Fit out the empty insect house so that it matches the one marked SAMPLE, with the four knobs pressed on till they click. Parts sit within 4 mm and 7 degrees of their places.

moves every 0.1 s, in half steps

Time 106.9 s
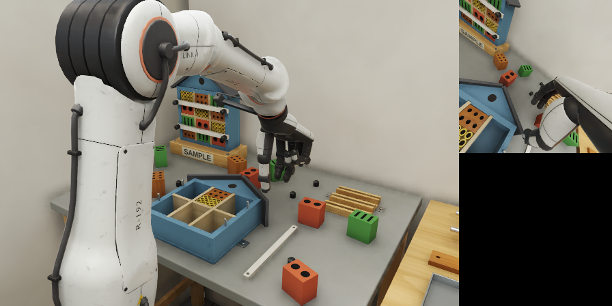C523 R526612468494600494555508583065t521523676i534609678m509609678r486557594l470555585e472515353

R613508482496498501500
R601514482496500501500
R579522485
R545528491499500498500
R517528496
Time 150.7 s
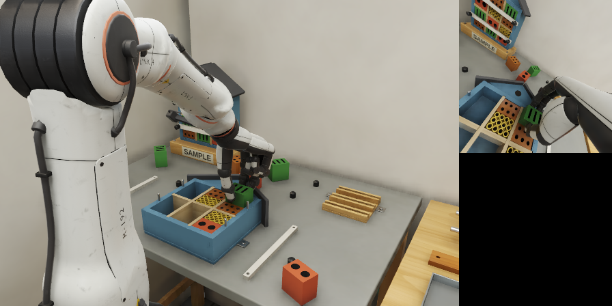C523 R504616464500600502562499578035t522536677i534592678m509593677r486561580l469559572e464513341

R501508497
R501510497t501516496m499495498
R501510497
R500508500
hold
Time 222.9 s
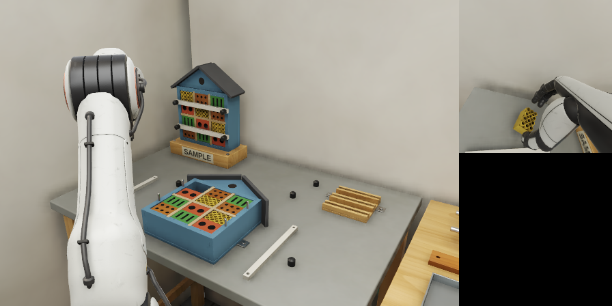C523 R411621520500600500447500585077t521517677i533615678m509615678r486557594l470555584e452536395

R501530497t500504500i500495500m500495500
R501522497t500504500i500495500m500495500
R501514497t500504500i500495500m500495500
Rt500504500i500495500m500495500
R501500497t500504500i500494500m500495500
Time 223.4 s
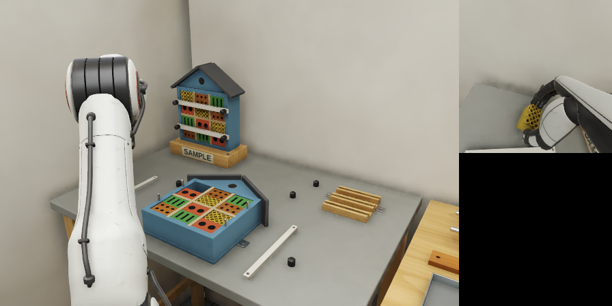C523 R411627520499600500447500585061t521524677i533607678m509607678r486557594l470555584e452537396

Rt500504500i500495500m500495500
Rt500505500i500494500m500495500
Rt500505500i500494500m500495500
Rt500501500i500499500m500499500
Rt500507499i500498499m500498499r500500499l500500499
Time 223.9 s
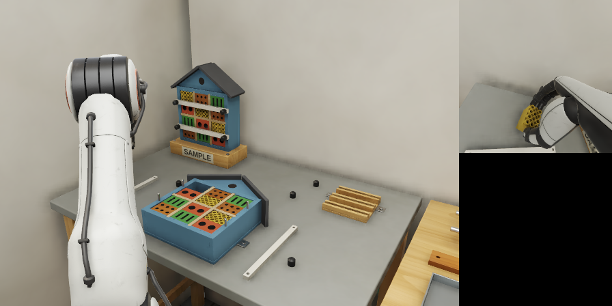C523 R411627520499600500447500585054t521526677i534601679m509602678r486557594l470555584e452537396

Rt501513497i499495498m500496498r500500496l501500496
R502494499t501516497i499493498m500493498
R502478499r500500496l501501496
R501458497t501515498i499491499m500492498r500500496l501501496
R502430496500504500500r500501496
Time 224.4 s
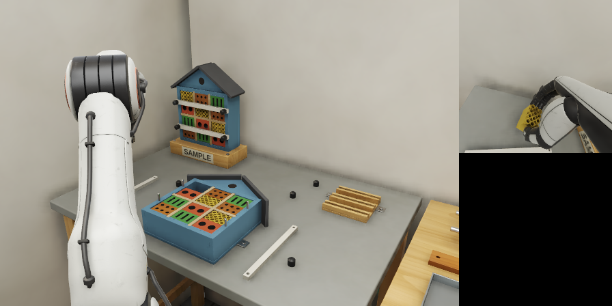C523 R411621519499600500447500585051t521529676i533601678m509601678r486557587l470556578e452536395

R506412494500508500500r500501496l500501497
R518400488500522500500r500501496l500501497
R532408479498536501500
R543434474499550503500t501516497r500501496l500501497
R549466469498558501500
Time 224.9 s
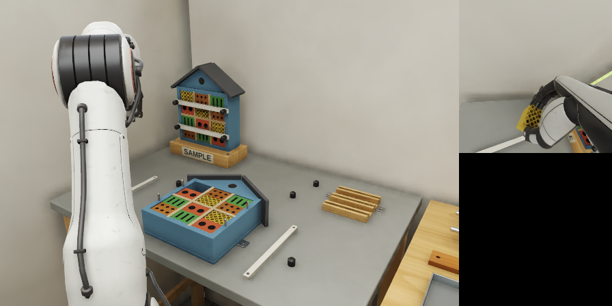C523 R419600515497600500477499597051t521528677i533600678m509601678r486558582l470558574e454528384

R549488469498560501500
R551496468498560501500r499502498l500501499
R553500467498560501500
R553500467498562501500
R551498468500560500500
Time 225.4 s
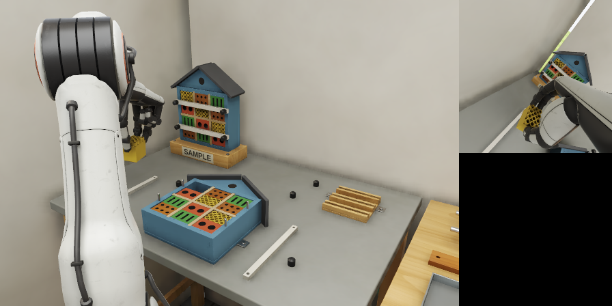C523 R433599507493600503534500594051t521528677i533600678m509601678r486560580l469559573e455522373

R551500468500560500500
R553500467500562500500
R551500465500562500500
R550502466500562500500
R550502466500560500500
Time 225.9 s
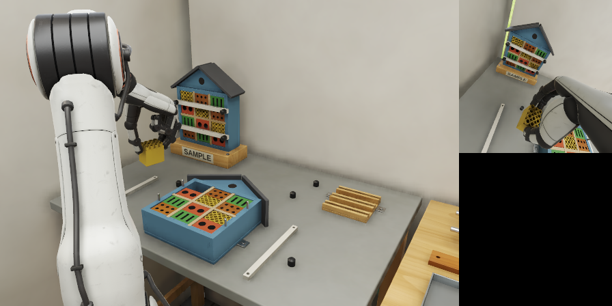C523 R445599499493599509577500564051t521528677i533600678m509601678r486560580l469559573e454520370

R551502468500560500500
R551502468500562500500
R551502468499562498500
R550502466499562498500
R550502466502562499500
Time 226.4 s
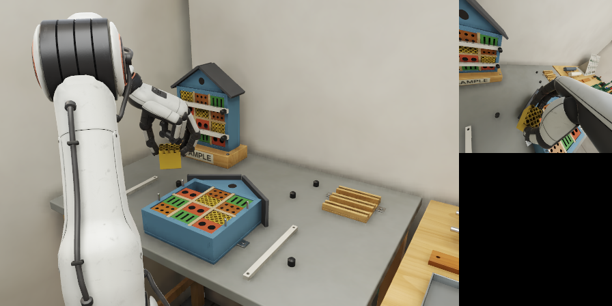C523 R460599490499599515600501505051t521528677i533600678m509601678r486560580l469559573e454522374

R551502468502562499500
R551504468499560498500
R549506469499560498500
R543512471501554497500
R538518474501546497500
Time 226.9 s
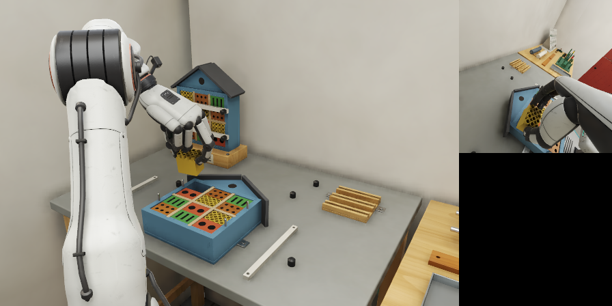C523 R473600482508598516588501453051t521528677i533600678m509601678r486560580l469559573e455526381

R527528482499532498500
R515532490498518501500
R506526494498508501500
R502510496499502498500
R501502497
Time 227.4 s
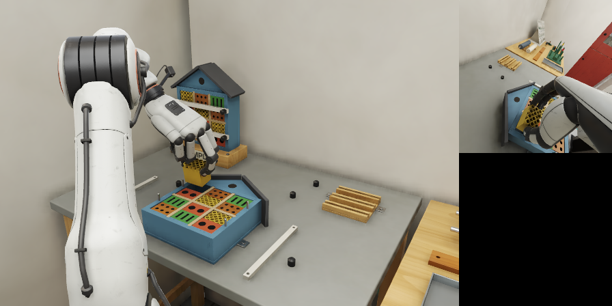C523 R476606481510598515582500442051t521528677i533600678m509601678r486560580l469559573e455528385

hold
hold
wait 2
R499502498
R501506497
R501508497502502499500
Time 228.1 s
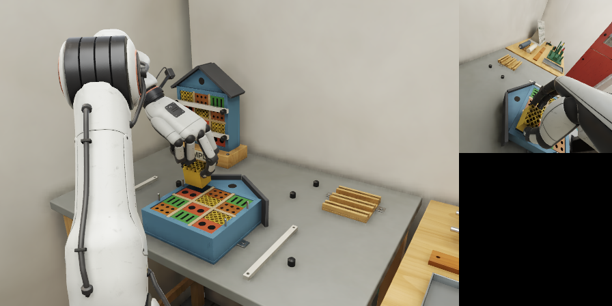C523 R476607481511598515582500442051t521528677i533600678m509601678r486560580l469559573e455528386

R501508497502504499500
R501510497
R501510497
R501508497
R501506497
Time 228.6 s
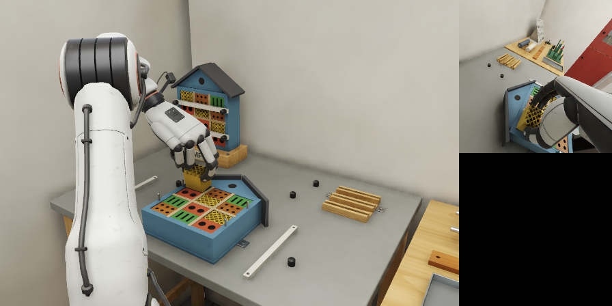C523 R476610481511598515581500441051t521528677i533600678m509601678r486560580l469559573e455529386

R499504496
R497502492
R498500494498500501500
R503502501495500503500
R505506504492500506500
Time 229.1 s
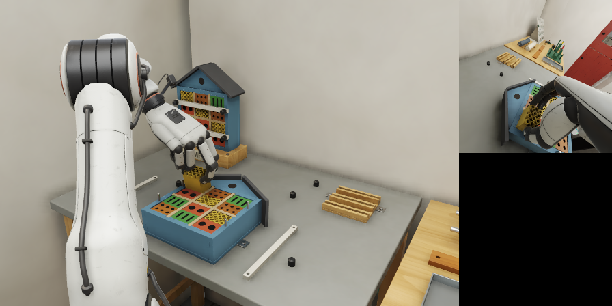C523 R476612480510599512581499441051t521528677i533600678m509601678r486560580l469559573e455529387

R505506504490500507500
R505504504490500507500
R506504506492500506500
R505506504492500506500
R504508502493500504500
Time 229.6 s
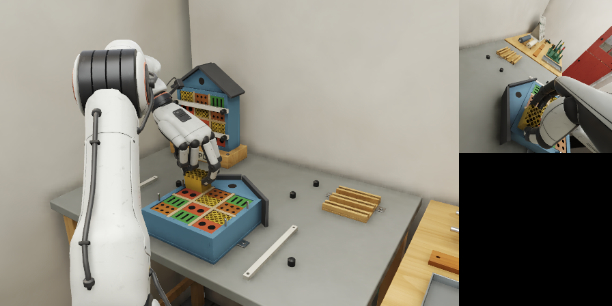C523 R477614482504600503581499441051t521528677i533600678m509601678r486560580l469559573e456534393

R504508502495500503500
R504506502496500505500
R503506501498500504500
R502510499498500501500
R501510497
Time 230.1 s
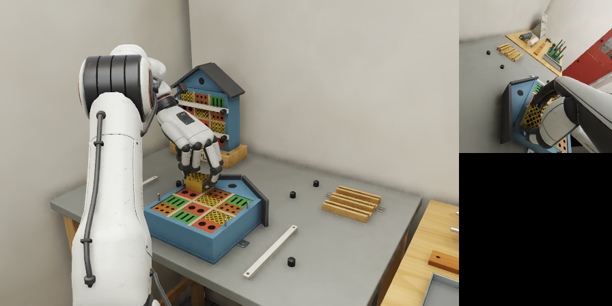C523 R478617482501600500581499441051t521528677i533600678m509601678r486560580l469559573e457536396

R501508497
R501508497
R501510497t502515497r500501499
R501508497
R501498497
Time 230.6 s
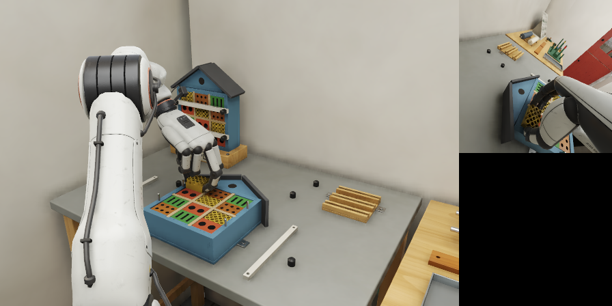C523 R478618482501600501581499441051t522528676i533600678m509601678r486561579l469559572e457536396

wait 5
Rt502512498i500493498m499494498
Rt501505500i500497500m500498500
Rt500499500i500501500m500501500
Rt500499500
Rt500498500i500502500m500502500
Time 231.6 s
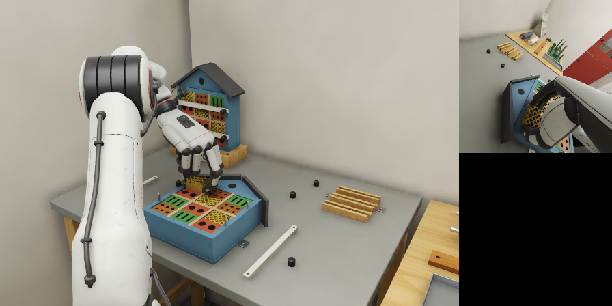C523 R478618482501600500581499441054t521526676i534602678m509602678r486561579l469559572e457536396

Rt500498500i500502500m500502500
Rt500495500i500506500m500506500r500499501l500499501
Rt500491500i500512500m500511500r500499505l501497504
Rt500490500i500513500m500512500r500498505l501496505
Rt500494500r500498510l501498507
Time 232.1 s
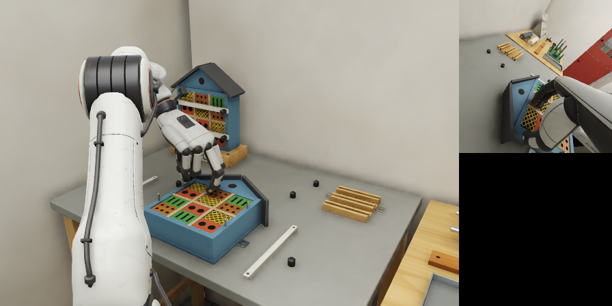C523 R478618482501600500581499441074t521518677i534613679m509613678r486559583l469556576e457537396

hold
Rr500500505l501500503
Rr500500503l501500502
R501496497r500500503l501500502
R501492497l500500503
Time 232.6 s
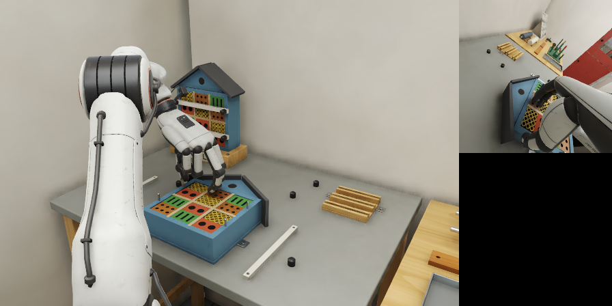C523 R478618482501600500581499441080t521515676i534617678m509617678r486557593l470556582e457537396

R499478498
R499464498l500500502
R501460497
R502464499
R501476497
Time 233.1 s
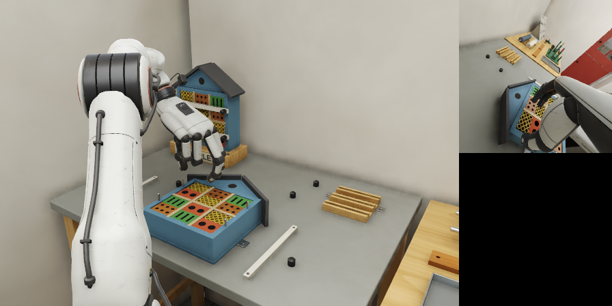C523 R478610482501600501581499441080t521515676i534617678m509617678r486557593l469555585e457536395

hold
hold
hold
hold
Rt500498501i499504501m500495498
Rt500489501i496514501m498472485
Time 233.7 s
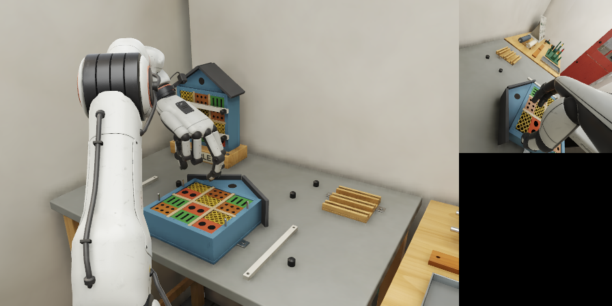C523 R478609482501600500581499441081t521515677i534618679m509616678r486557593l469556585e457536395

Rt500478501i492524500m498451459
Rt500476499i490523498m500454439
Rt500481497i492516496m501475451
Ri497507498m501494474
Ri498504499m501498491
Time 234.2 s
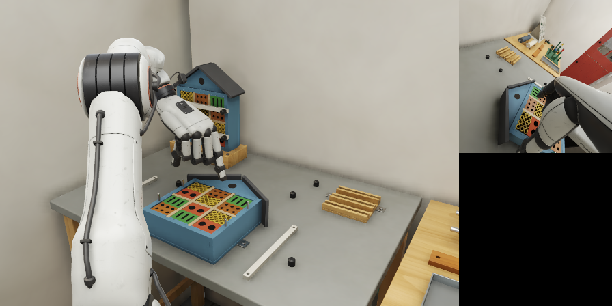C523 R478609482501600500581499441096t521486676i522645677m508562612r486557593l469556585e457536395

Rm501500493
hold
Rm500501497
R497496499500496500500t500510501i500496501
R492494503500486500500t500516501i500490501
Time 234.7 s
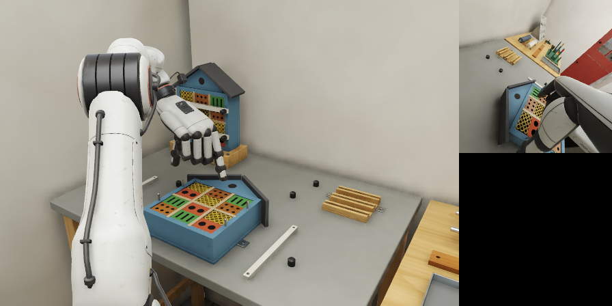C523 R478609482501600500581499441098t521485675i521647677m509562605r486557593l469556585e457535395

R484492506500474500500t500516501i500488501
R477494506500462500500t500513500i500490499
R471494510502452499500t500513500i500490499
R465494512503444501500t500514500i500489500
R465494512501440502500t500513500i500487500
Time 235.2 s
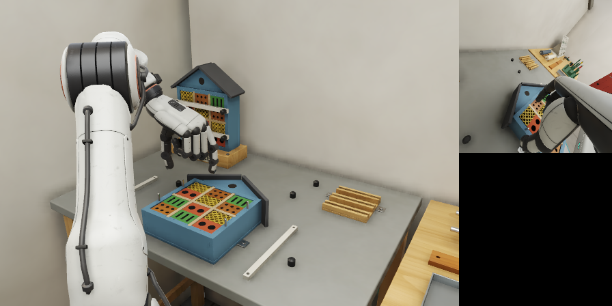C523 R471608485501600500597499477061t521512676i521626678m509562605r486557593l469556585e454530387

R463496513501438502500t500511496i500487500
R462496516503438501500t500509491i500488494
R464496515503438501500t501509485i500488486
R464496515503438501500t501506487i502488480
R464496515503438501500t501504491i502489485
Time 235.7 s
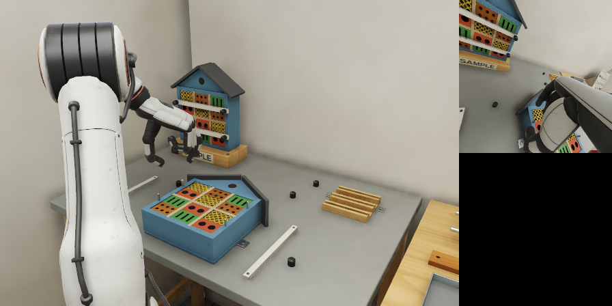C523 R461608490501600500594499535033t522528662i522604664m509562605r486557593l469556585e454523375

R463496513502438503500t501507492i501497492
R463496513502438503500i500497499
R466496513504438502500t501507496i499504507l501500499
R466496513504440502500t500497500i500499500l501500500
R466496513502440503500t501500500i501498498
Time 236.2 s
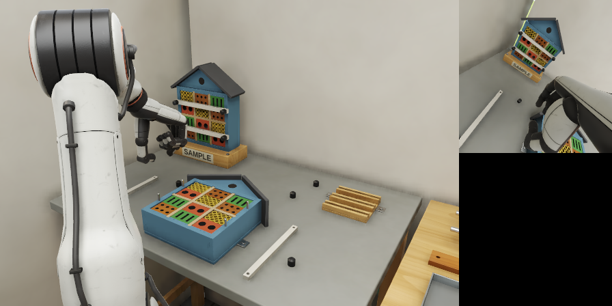C523 R451608495501600500558500581024t523536654i523601661m509562605r486557593l470556584e457519367

R465496516502438503500i501498496
R467496515502440503500t500503500
R468496514502444503500t500501500i500499500
R471496515502446503500
R473498513502450503500
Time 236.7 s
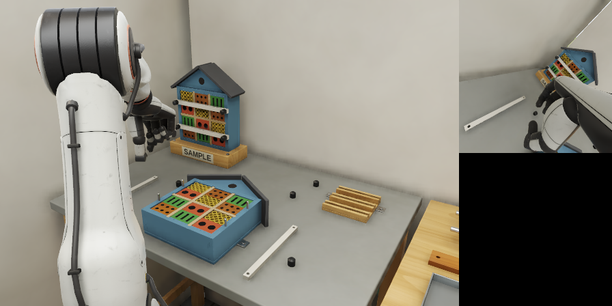C523 R441608499501600499506501600023t524536655i524598657m509562605r486557593l470555585e459519367

R473498513502450503500
R473498513502450503500
R472500512502450503500
R472504512502448503500
R468512514499444503500
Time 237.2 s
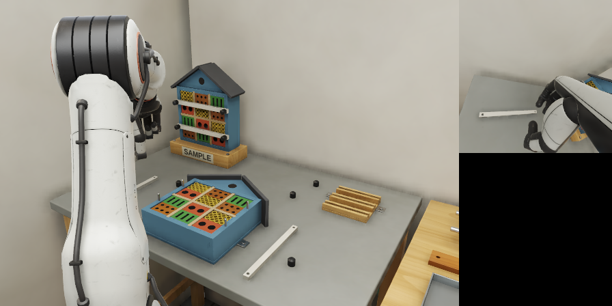C523 R433609503501600500459500591023t524536655i524597657m509562605r486557593l470555585e460522374

R467526515499442503500
R467548515499442503500
R470570513499446503500
R477586508498462504500
R488586503499478506500
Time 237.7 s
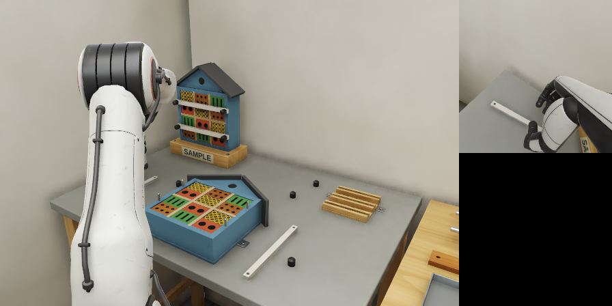C523 R425624507501600499421501561023t524536655i524597657m509562605r486557593l470555585e460532392

R494570499501490504500
R499546498
R501522497
R502510499
R501502497
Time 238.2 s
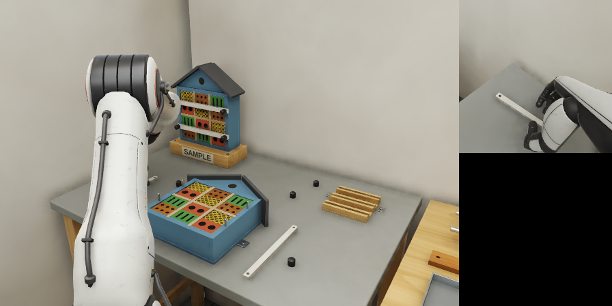C523 R424635508500600500418500557023t524536655i524597657m509562605r486557593l470555585e460536396

hold
hold
hold
hold
R501508497t500503500i500496500
R501518497t500505500i500495500
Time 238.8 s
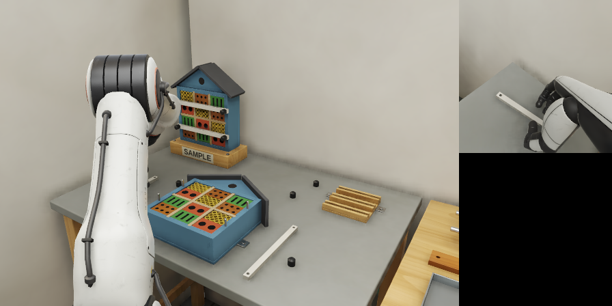C523 R424637507500600500418500557020t524537655i524595657m509562605r486557593l470555585e460536396

R501524497i500495500
R500520500i501495500
R499516498t501502500i501494500
R501510497i501494500
R501504497t500503500i500494500
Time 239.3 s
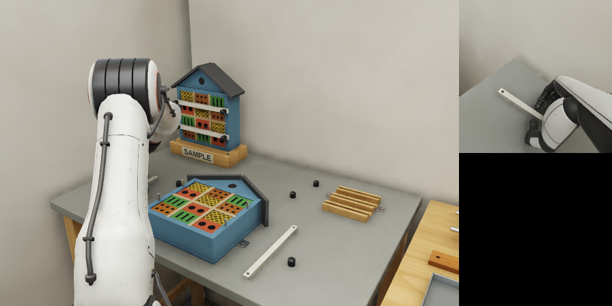C523 R424642507499600500418500557011t525542655i525587657m509562605r486557593l470555585e460538398

Rt500503500i500495500
Rt500504500i501495500
Rt500504500i501495500
Rt500504500i501495500
Rt500504500i500496501
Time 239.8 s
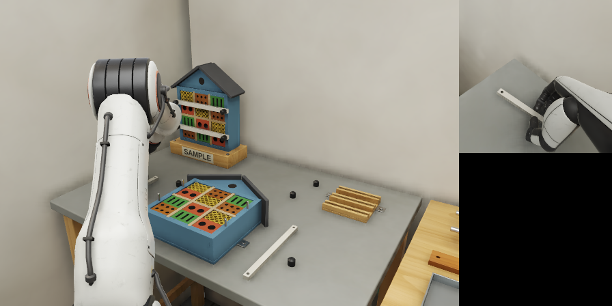C523 R424642508499600500418500558002t524547655i526580656m509562605r486557593l470555585e460538398

Rt500504500i500499501
Rt500502499i500498499m500500499l500500499
Rt501505497i501495497m500500496r500500496l500500497
Rt501508495i501492495m500500495l501500496
R501498497m500500495r500500496l501501496
R501482497t501509497i501492497m500500495r500500496l501501496
